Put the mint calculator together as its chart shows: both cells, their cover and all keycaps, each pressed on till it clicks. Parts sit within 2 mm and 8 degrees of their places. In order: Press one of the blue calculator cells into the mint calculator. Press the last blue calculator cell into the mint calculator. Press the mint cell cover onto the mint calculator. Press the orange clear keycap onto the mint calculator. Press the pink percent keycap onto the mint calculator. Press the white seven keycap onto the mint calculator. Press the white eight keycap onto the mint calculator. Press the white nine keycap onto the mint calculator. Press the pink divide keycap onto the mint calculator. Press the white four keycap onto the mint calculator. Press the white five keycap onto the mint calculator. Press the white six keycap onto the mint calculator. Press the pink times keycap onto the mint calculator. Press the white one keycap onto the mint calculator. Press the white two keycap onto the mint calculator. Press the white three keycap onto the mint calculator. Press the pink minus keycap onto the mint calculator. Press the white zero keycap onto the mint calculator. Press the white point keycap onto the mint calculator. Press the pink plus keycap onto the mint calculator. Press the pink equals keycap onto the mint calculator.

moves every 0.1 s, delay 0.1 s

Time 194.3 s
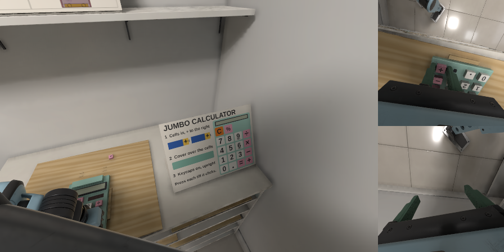C541 R582751213500600500435501576110e591622193 L419652287500600500405500470031e357559261 E512541

hold
L500498500
L500494500
L500489501
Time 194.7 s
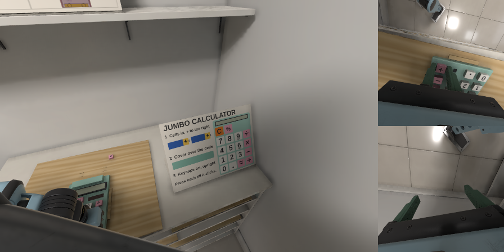C541 R582751213500600500435501576110e591622193 L420650287500600500405500470026e357558261 E512541

L500484501
L499484506500500500510
L495490518500499500500
L491497533500498500500
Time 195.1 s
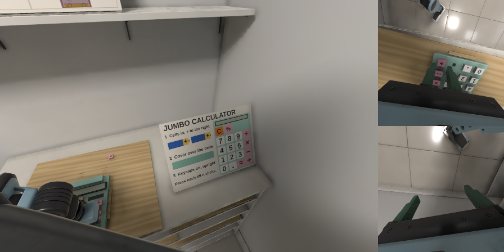C541 R582751213500600500435500576110e591622193 L419645289500600500405500470034e357554261 E512541

L488500549500497500500
L486500559500497500500
L485500562500497500500
L484500563500496500500
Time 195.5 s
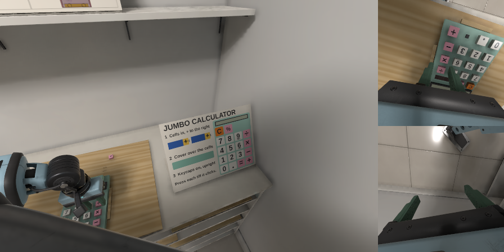C541 R582751213500600500435501576110e591622193 L414644310500600500406500466036e358559264 E512541

L484500564500496500500
L484500564501496501500
L484501563501497501500
L484501563501497501500
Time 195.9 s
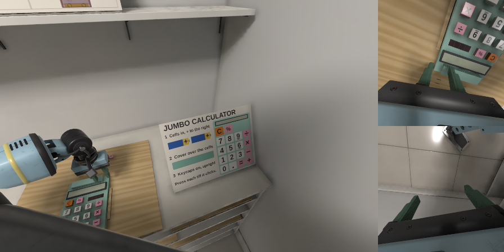C541 R582751213500600500435501576110e591622193 L407644337500600499408500460036e365572273 E512541

L484503562501496501500
L485505557501497501500
L488509547501498501500
L491511534501498501500
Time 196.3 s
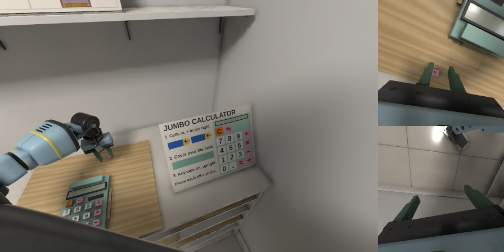C541 R582751213500600500435501576110e591622193 L400646364501600499410501456036e381581290 E512541

L494512520
L496510509
L498507503
L499504501
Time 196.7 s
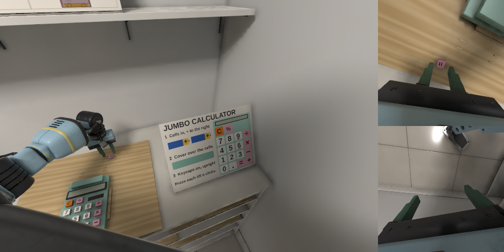C541 R582751213500600500435501576110e591622193 L399650370501600500411500455036e387583295 E512541

hold
hold
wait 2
L500501500
hold
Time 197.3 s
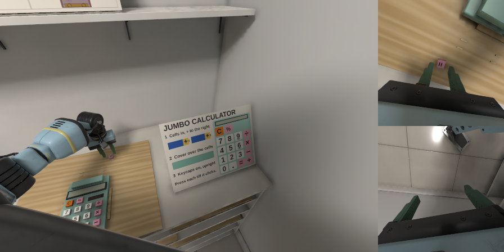C541 R582751213500600500435501576110e591622193 L399651370500600500411500455036e387583295 E512541

hold
hold
L501503498
L502507497500501500500
L502509498
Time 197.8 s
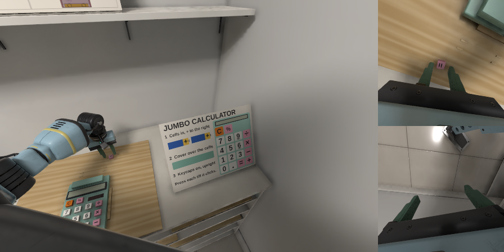C541 R582751213500600500435501576110e591622193 L399652369500600500411500455036e387583295 E512541

L501509500500501500500
L500507500
L500505500500500500464
hold
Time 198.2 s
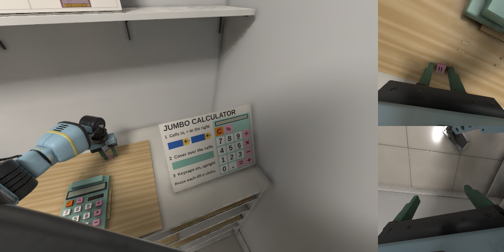C541 R582751213500600500435501576110e591622193 L399656369500600500410500456036e388585295 E512541

hold
hold
L500499500
L500494500
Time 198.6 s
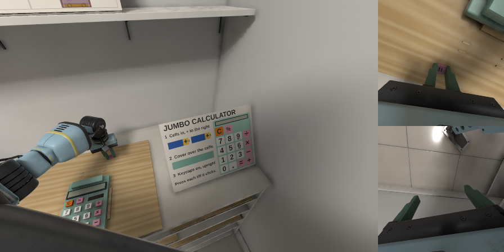C541 R582751213500600500435501576110e591622193 L399656369500600500410500456019e388585295 E512541

L500489498500499500500
L501482489500495500500
L503479477500490500500
L505481463499483500500
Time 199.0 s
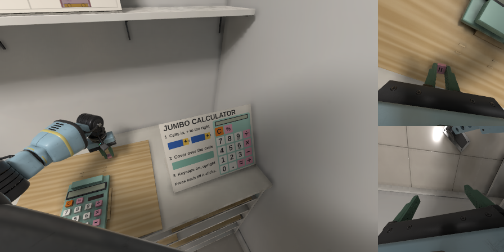C541 R582751213500600500435501576110e591622193 L400650366500600500413500451019e385583292 E512541

L506486452499477499500
L507492445499473499500
L508497443499472499500
L508500443499473499500
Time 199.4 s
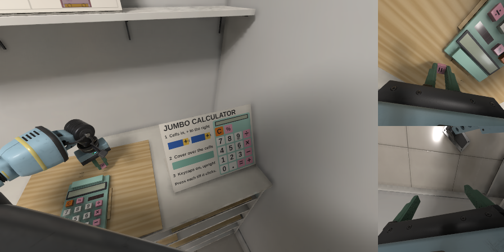C541 R582751213500600500435500576110e591622193 L402645346499600500434500425019e371578279 E512541

L508501443499473499500
L508501443499472499500
L508500443499472499500
L508500443499472499500
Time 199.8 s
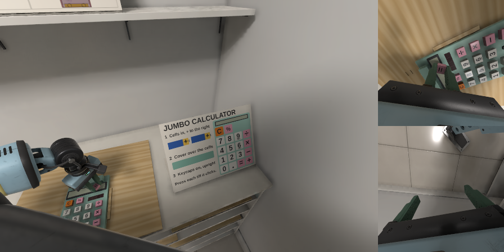C541 R582751213500600500435500576110e591622193 L406645318500600500474500403019e359561265 E512541

L508500443499473499500
L508500444499473499500
L507500447499474500500
L506503456499478500500
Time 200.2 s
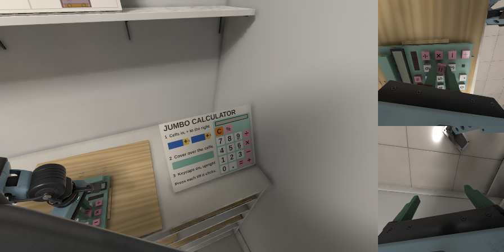C541 R582751213500600500435501576110e591622193 L409645295500600500513500401019e356546261 E512541

L504505466499483500500
L502507479500490500500
L501507490500495500500
L501506497
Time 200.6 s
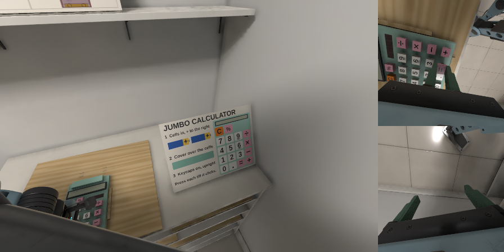C541 R582751213500600500435501576110e591622193 L411647285500600500529500404019e356543260 E512541

L500504499
L500502500
hold
hold
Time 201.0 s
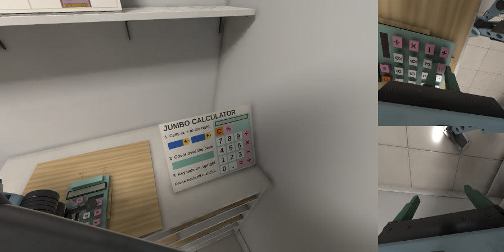C541 R582751213500600500435501576110e591622193 L411649284500600500530500405019e356545260 E512541

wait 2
L500503500
L500505500
L500506500
L500506500
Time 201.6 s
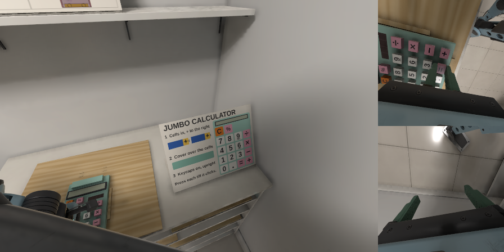C541 R582751213500600500435501576110e591622193 L411650284500600500530500405019e356546260 E512541

L500507500
L500508500
L500509500
L500511500
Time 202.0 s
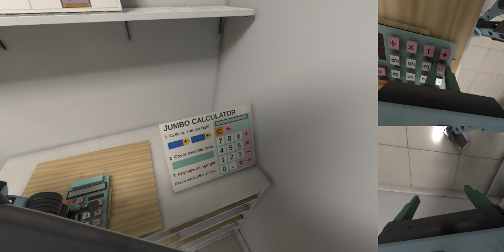C541 R582751213500600500435500576110e591622194 L411652285499600500530500405020e356549261 E512541

L500506500
L500502500
L500501500
hold
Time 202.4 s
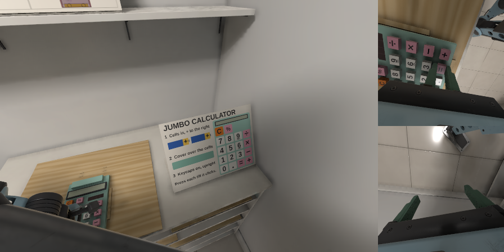C541 R582751213500600499435501576110e591622193 L411652284500600500530500405019e356548260 E512541

hold
hold
L500501500500500499510
L500501500500500499505
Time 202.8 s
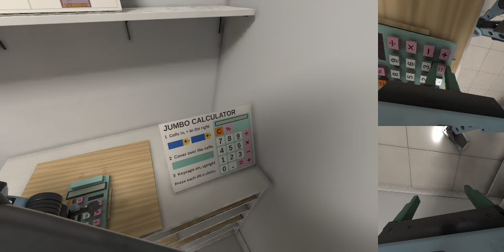C541 R582751213500600500435501576110e591622193 L411652284500600500530500405026e356548260 E512541

hold
hold
hold
hold
hold
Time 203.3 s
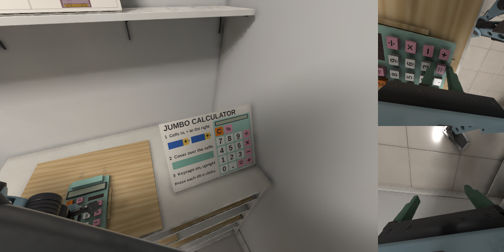C541 R582751213500600500435501576110e591622193 L411652284500600500530500405025e356548260 E512541

hold
L501499500
L500494500
L500488500500500501500
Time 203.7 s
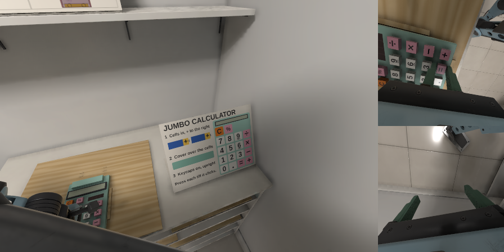C541 R582751213500600500435501576110e591622193 L411652284500600500530500405024e356548260 E512541

L500480501
L499472503500500500540
L495466512500500500540
L490463523500500500540
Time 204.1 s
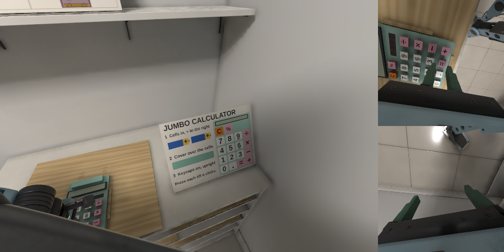C541 R582751213500600500435501576110e591622193 L410642285500600500530500405033e356540260 E512541

L485463536500500500530
L481464546
L480468549
L480474549
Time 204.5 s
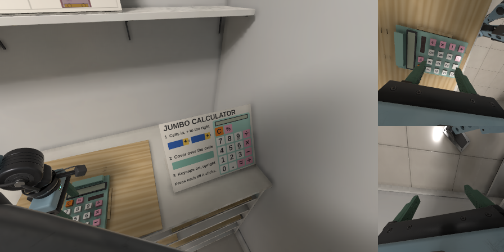C541 R582751213500600500435501576110e591622193 L402624304500600500530500405070e358526258 E512541

L481484547
L482493544
L483498542
L484500539501500500500
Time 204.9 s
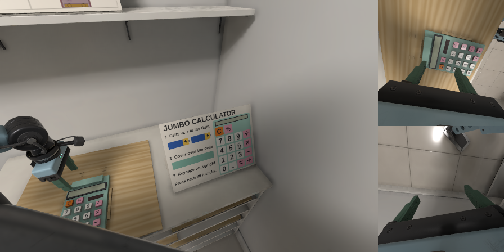C541 R582751213500600500435501576110e591622193 L396620321500600499530499405070e357534260 E512541

L486501536
L487501533e507552512
L490502527e510540514
L493501521
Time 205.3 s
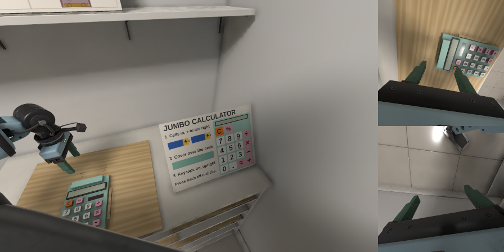C541 R582750213500600499435501576110e591622193 L389620337501600500530499405070e359560266 E512541

L496502513
L498505506
L499503502
L499501500
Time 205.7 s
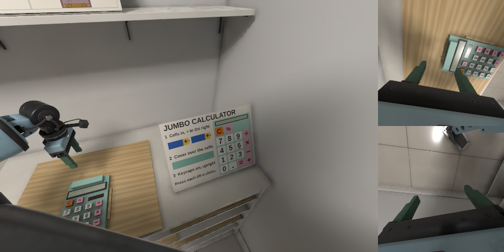C541 R582751213500600500435501576110e591622193 L388621341501600500530500405070e361565269 E512541

L500501500
hold
hold
hold
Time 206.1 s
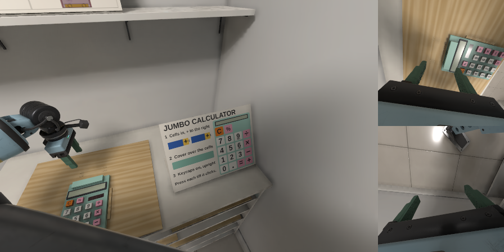C541 R582751213500600500435501576110e591622193 L388621341500600500530500405070e361565269 E512541

hold
hold
hold
hold
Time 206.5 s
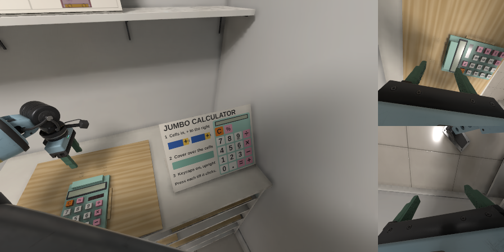C541 R582751213500600500435501576110e591622193 L388621341500600500530500405070e361565269 E512541

hold
hold
hold
hold
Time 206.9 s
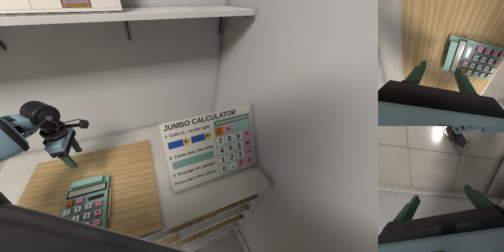C541 R582751213500600500435501576110e591622193 L388621341500600500530500405070e361565269 E512541

done
